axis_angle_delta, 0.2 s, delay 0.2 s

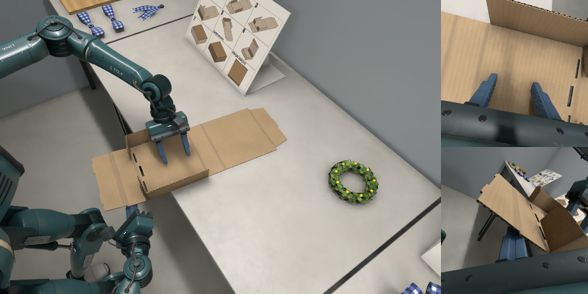R 335 -65 835, 25 96 -14, 68 -7 73, 0. L 504 -14 868, -5 -43 -90, -99 11 0, 60. Base. Camera 338 -531 1616, 31 51 -80, 86 -52 1

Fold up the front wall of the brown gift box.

right position: 0.1 0.0 2.0; rotation: 0.15 -0.93 0.34 15.8; gripper: 0.0
left position: 0.0 0.1 -0.7; rotation: 0.92 0.40 -0.01 0.4; gripper: 6.0
